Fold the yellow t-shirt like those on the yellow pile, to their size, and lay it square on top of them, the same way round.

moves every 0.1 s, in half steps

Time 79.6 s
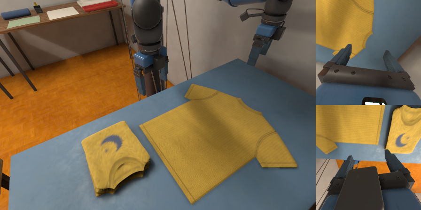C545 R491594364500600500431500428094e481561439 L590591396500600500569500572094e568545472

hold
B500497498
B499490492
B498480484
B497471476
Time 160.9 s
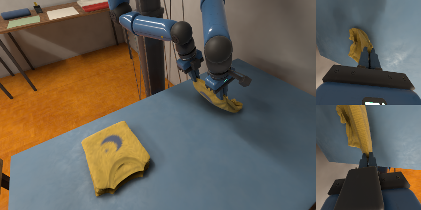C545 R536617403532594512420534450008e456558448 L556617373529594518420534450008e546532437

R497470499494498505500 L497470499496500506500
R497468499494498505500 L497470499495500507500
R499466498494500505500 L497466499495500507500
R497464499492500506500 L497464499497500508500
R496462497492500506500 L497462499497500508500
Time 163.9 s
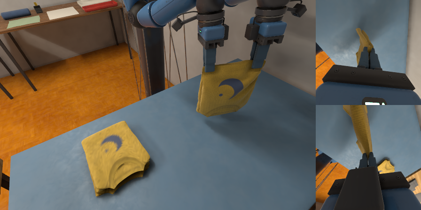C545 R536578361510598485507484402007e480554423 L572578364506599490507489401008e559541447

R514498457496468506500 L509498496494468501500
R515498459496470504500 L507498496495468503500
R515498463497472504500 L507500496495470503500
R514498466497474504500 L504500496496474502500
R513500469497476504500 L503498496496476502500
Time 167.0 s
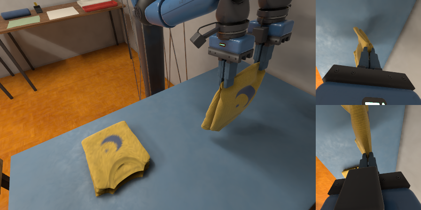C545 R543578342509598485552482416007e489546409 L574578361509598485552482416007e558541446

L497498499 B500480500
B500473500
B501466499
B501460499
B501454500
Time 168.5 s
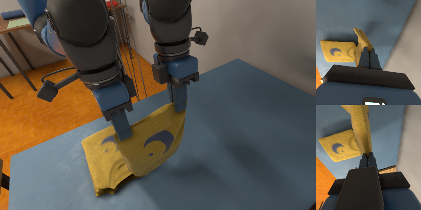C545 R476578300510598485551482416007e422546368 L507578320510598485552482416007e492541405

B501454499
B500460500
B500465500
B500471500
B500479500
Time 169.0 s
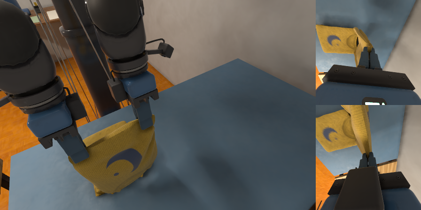C545 R457578289510598485551482416007e404546357 L488578308510598485551482416007e474541394

B500487500
B500494499
hold
hold
hold
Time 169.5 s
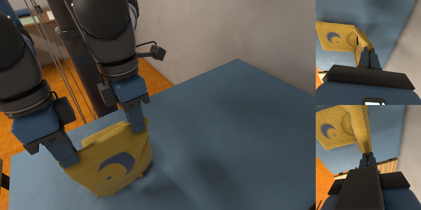C545 R454578288509598485551482416007e401546355 L485578307509598485551482416007e471541392

hold
hold
hold
hold
hold
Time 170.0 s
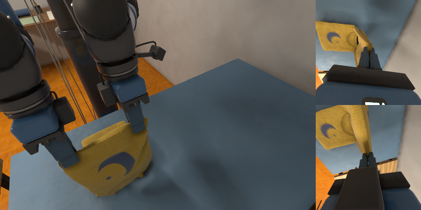C545 R454578287510598485551482416007e401546355 L485578306510598485551482416007e471541392

hold
hold
hold
hold
R504502494 L504502494
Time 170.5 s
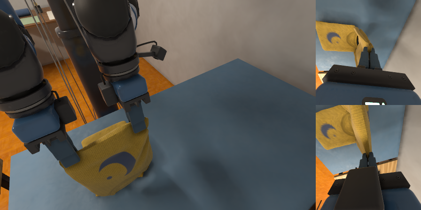C545 R454578288509598485551482416007e401546355 L485578307509598485551482416007e471541392

R507506487 L508506489
R511508486 L511508486
R512510487 L511508486
R512510487500498500500 L512510487
R511512486 L510512488500498500500
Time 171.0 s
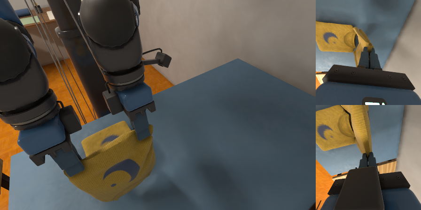C545 R457581284509598485551482416007e403544353 L488581303509598485551483416007e472539389

R508516489 L508514489
R506518490500498500500 L507518492
R505520493 L504522496
R504524498 L502524499498498501500
R500524504 L500524504
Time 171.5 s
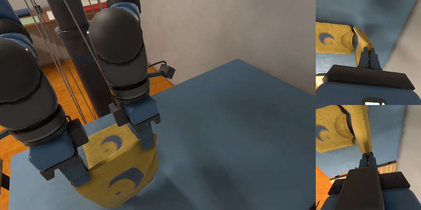C545 R459586282509598485552483417007e404543351 L490586301509598485552482417007e473538388

R496522509 L496522509
R489518514 L491518513
R487516520 L487516520
R485512523497500499500 L485512523499500498500
R484508526 L484508526
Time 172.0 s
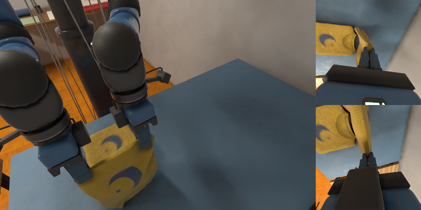C545 R456592286510598484552482417007e400547356 L487591305510598484552482417007e471541393

R484506526 L483506529499500498500
R484504526497498499500 L484504526497500499500
R484502526 L484502526497500499500
R484500526497500499500 L482500527497500499500
R483498529496500497500 L482498527496500497500
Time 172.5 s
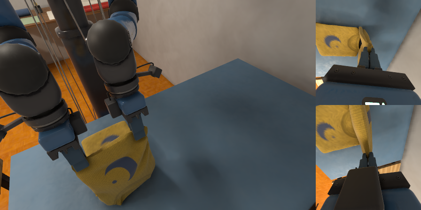C545 R452593293511598482552479417007e395551363 L483593312511598482552479417007e469547401

R481498530496500497500 L483498529496500497500
R482498527496500497500 L483498529496498497500
R482500527496500497500 L483500529496498497500
R483502529494500496500 L483502529494500496500
R483504529494500496500 L482504527494500496500
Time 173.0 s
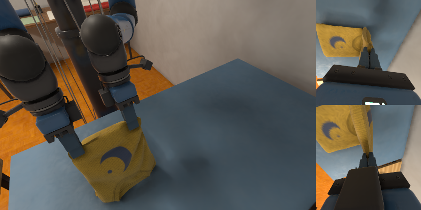C545 R447593300514597478551474418007e388555372 L478593320514597478551474418007e466552411

R483506529494498496500 L482506527494500496500
R483510529494498496500 L483508529494500496500
R482512527494500496500 L483510529494500496500
R482512527494500496500 L482512527493500495500
R482512527493500495500 L484514526493500495500
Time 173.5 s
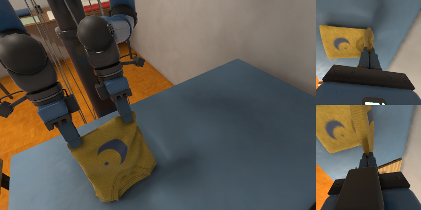C545 R443595307517595473551468420007e380558382 L474595327517595473550468420007e464555422

R484514526493500495500 L484514526492500497500
R484516526491500496500 L484514526492500497500
R484516526491500496500 L484516526493500495500
R484516526493500495500 L484518526493500495500
R486518525493500495500 L486518525493500495500
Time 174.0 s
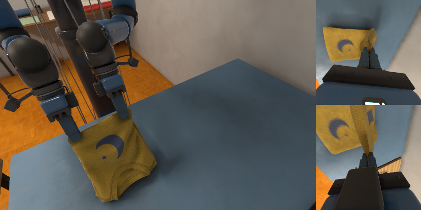C545 R438600315522591466549460423007e370558392 L469600334522592466549460422007e463558433

R485520523491500496500 L485518523491500496500
R485518523491500496500 L485518523491500496500
R487518522493500495500 L486520525491500496500
R487520522493500495500 L487520522493500495500
R487522522493500495500 L486520521494500496500
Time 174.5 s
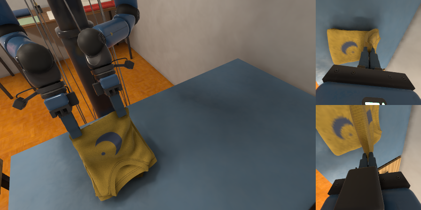C545 R434605321526588459546452426007e361557401 L465605341526588459546452426007e464558443

R487520520494500496500 L487520520494500496500
R491512513 L493514513
R497502504497500499500 L498504505497500499500
hold
R500500500
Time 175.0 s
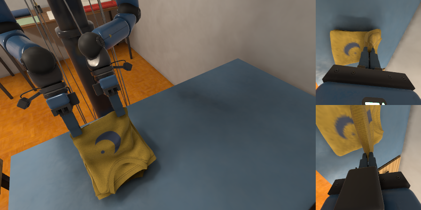C545 R432608324527586456545448427007e357556404 L463608344527586456546448427007e465558447

hold
hold
hold
R496510509497500499500 L495510507497500499500
R490520516494500496500 L490520516494500496500
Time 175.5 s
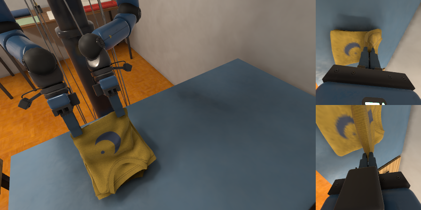C545 R432610325528585455545447428007e356556404 L462610345528585455545447428007e465558448

R487522520493500495500 L488522521493500495500
R487520520494498496500 L487520520494500496500
R489522519494498496500 L489522519494500496500
R489524519494500496500 L491524518494500496500
R490524516496500496500 L490524516496500497500
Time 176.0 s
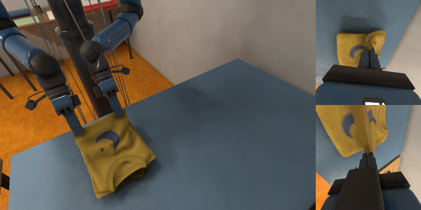C545 R429616330531581451543442431007e350554409 L459616350531581451543442431007e467558453

R492524515496500497500 L490524516496500497500
R491522513495500498500 L491522513495500498500
R491522513496500497500 L493522513495500498500
R491522513496500497500 L493522513496500497500
R493522513496500497500 L493522513496500497500
